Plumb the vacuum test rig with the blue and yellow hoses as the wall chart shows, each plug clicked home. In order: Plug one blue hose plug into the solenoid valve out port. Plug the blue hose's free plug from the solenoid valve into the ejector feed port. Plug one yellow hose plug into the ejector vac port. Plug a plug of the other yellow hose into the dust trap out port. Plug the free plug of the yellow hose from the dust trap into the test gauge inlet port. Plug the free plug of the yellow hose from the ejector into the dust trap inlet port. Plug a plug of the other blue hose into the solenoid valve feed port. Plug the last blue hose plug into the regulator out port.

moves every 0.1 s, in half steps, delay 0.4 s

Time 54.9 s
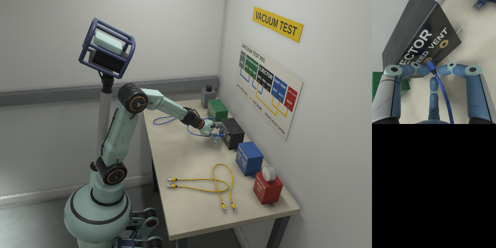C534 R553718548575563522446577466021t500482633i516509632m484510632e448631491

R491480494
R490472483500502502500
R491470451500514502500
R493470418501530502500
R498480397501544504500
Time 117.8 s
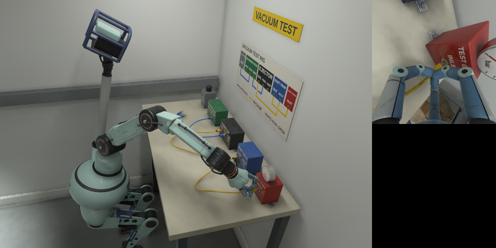C534 R577718446565576507558456431001t500490634i503502629m490507634e468659495

R519502507
hold
hold
R511502505
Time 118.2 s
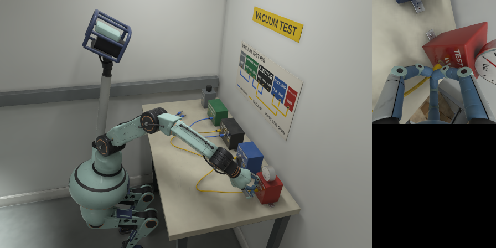C534 R579717446565576506558456431001t500489633i503501629m490505633e470661494

R503502503
R498502501
R496502501
hold
Rt500511492i493495495m513491489
Rt500510493i494496496m512492490
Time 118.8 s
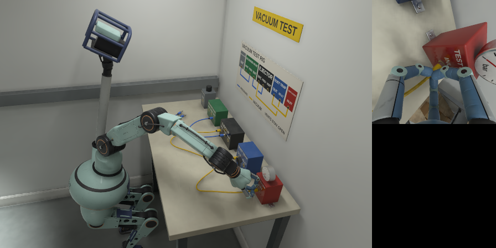C534 R579717447565575507558456432001t500490634i503502629m490506633e469659495

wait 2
Rt500505495i498498498m508494493
Rt500497497i506502501m500498496
Rt500492500i512505503m495502499
R500500500t500491500i512506503m494502499
Ri510506504m494503501
Ri506504502
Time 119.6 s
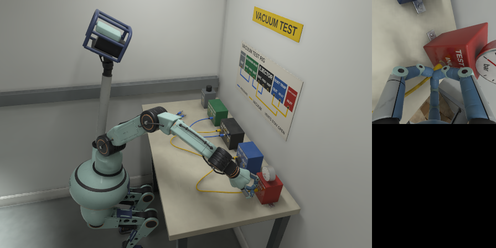C534 R578718447565575507558456432002t500490634i503503629m490507634e469659495

Rt500500499i502501501
hold
R498496500t500501500
R494490501500500502500
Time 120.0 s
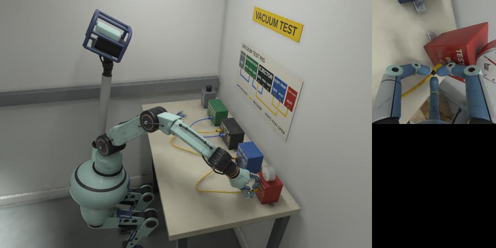C534 R578718447565575507558456432020t500481633i515509632m485509633e469659495

R489480502501500506500i499500500m501500500
R483470510499502512500
R464468537500516516500
R449468568504530519500
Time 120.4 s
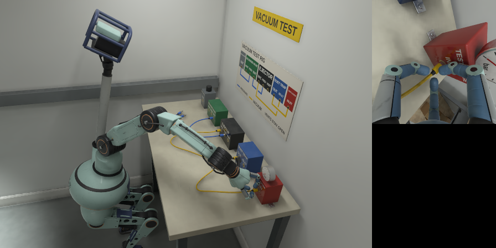C534 R577717447565576507558456432021t500482633i516509633m484509633e468659495

R442478587507542514500
R442490589507552506500
R437494598508556500500
R436496602507554498500
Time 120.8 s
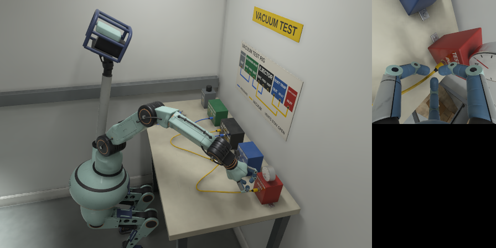C534 R570710454557582500554463424020t500482633i515509633m485510633e463650504

R436500604506550499500
R438500602506540499500
R438502602504532499500
R438506604502524499500
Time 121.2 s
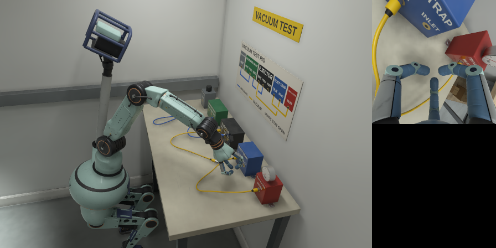C534 R556709475554583483520468407020t500482633i515509633m485509633e447636523

R439518600500518498500
R443530591499512496500
R462546565494508490500
R481556537493506486500
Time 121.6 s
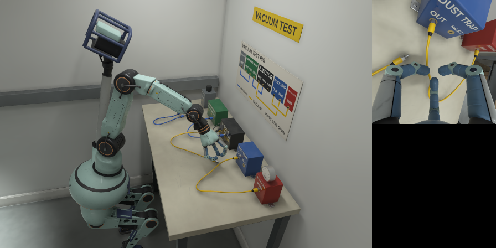C534 R543710497550582472496471405020t500482633i515509633m485509633e431629532

R496544516495502488500
R501526504498500493500
R502514500499500496500
R500508500
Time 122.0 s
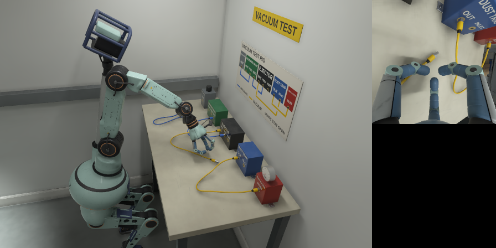C534 R534719512554577466487468406020t500482633i515509633m485509633e425628534

hold
hold
hold
R513506491
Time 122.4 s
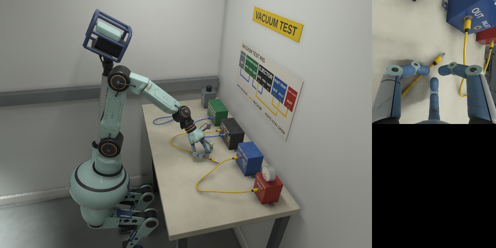C534 R534723512557574465485467407020t500482633i515509633m485509633e426628534

R524512485500498500500
R529514482
R527514484500498500500
R519518488
R510520494
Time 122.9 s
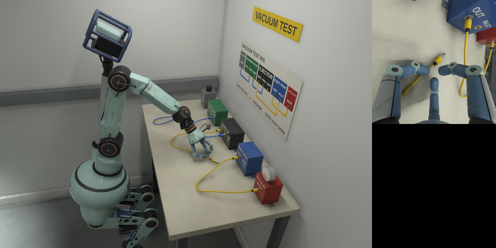C534 R536724511557574465486467407020t500482633i515509633m485509633e429629534

R502518499
R500514500
Rt500504501i496497500m504496500
Rm503496500
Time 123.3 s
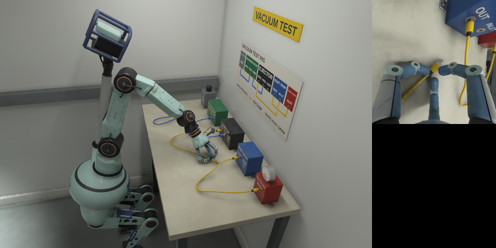C534 R541727508557575465487467407020t500482633i515509633m485509633e435630533

Rt500503501i496497500m503495500
Rt500504501i495497500m503496500
Rt500504501i499500500m499498500
Rt500499501m499498500
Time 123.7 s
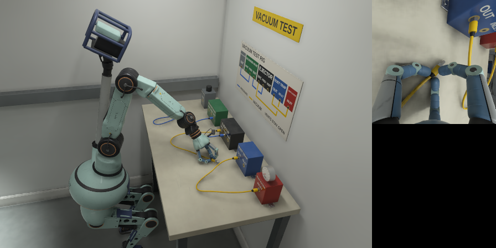C534 R541728509557575466487468406015t500486632i514508633m488510633e435630533

Rt500503498i493496496m505495496
hold
R503506497
R503498497
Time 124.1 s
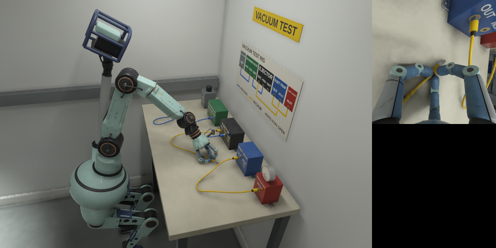C534 R541728509557575466487467406010t500490633i513508634m490508633e435630533

R502484499
R502472499
R500464500t500505497i495497497m506495496
R498466500i495497497m507495495
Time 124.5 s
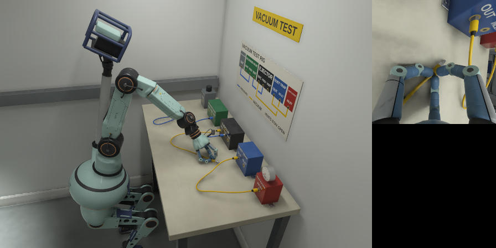C534 R541728508557575466487467407008t500489633i512506632m490507633e435630533

R500474500t500506496i495497497m508494494
R500488500t500506496i496498498m508494494
R500498500t500507495m509493493
Ri495497497m510493492
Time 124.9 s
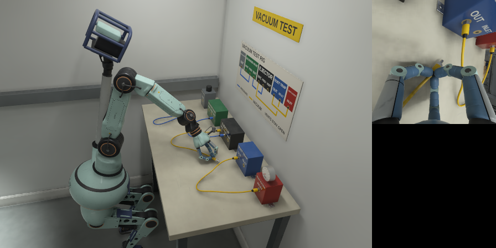C534 R541722508557575465487467407005t500489633i507504630m490507633e431629533

hold
R500488500500498500500
R500468498498492500500
R505456489500486498500
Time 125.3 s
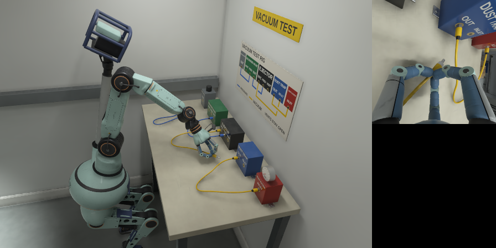C534 R541720508557575465487467407003t500490633i505503629m491507633e430629533

R512454476500478498500
R518464469500474498500
R518476467499474498500
R516486467499476498500
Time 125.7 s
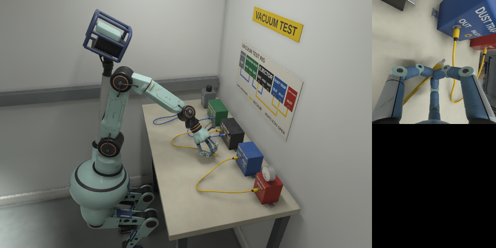C534 R541715508559574467491466406002t500490633i505503629m491507633e427628534

R516492469499478498500
R518496467499476498500
R519500463500472498500
R525504457500466498500
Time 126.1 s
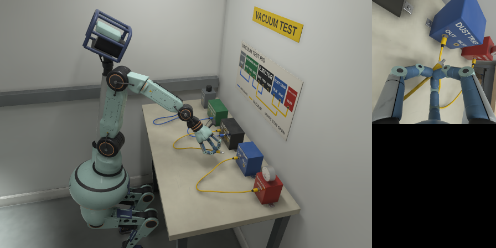C534 R545708502565573479507466406002t500490633i505503629m491507633e427628533

R535508447499460496500
R548518446499454494500
R556536454501456494500t500509494i494497496m511492491
R548542471501466496500t500510493i493496495m513491490
